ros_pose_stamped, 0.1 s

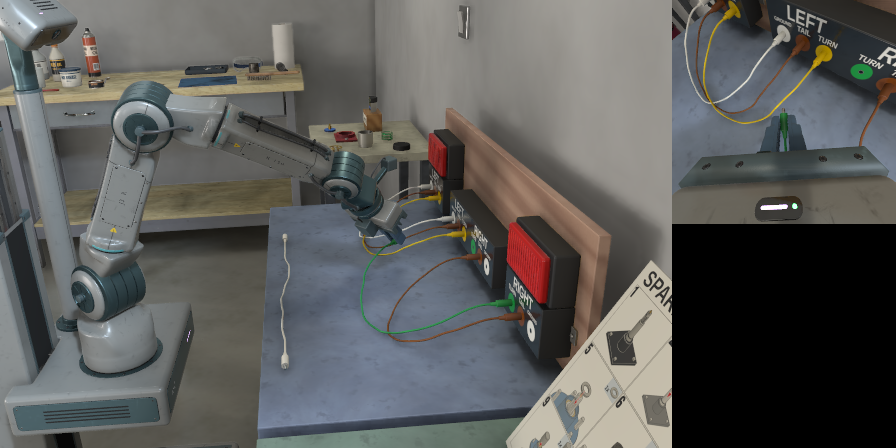R 637 43 79, 49 44 -75, 66 -75 -1, 11. Base. Camera 457 -1149 589, 5 93 -37, 100 -6 -4
pose: {position: {x: 0.6371, y: 0.0426, z: 0.0785}, orientation: {x: -0.876, y: -0.329, z: -0.328, w: 0.128}}
gripper: {position: 0.0106}
base: {forward: 0.0000, left: 0.0000, turn_left: 0.000}

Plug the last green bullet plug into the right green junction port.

pose: {position: {x: 0.6582, y: 0.0291, z: 0.0814}, orientation: {x: -0.901, y: -0.253, z: -0.339, w: 0.095}}
gripper: {position: 0.0000}
base: {forward: -0.0001, left: 0.0000, turn_left: 0.000}
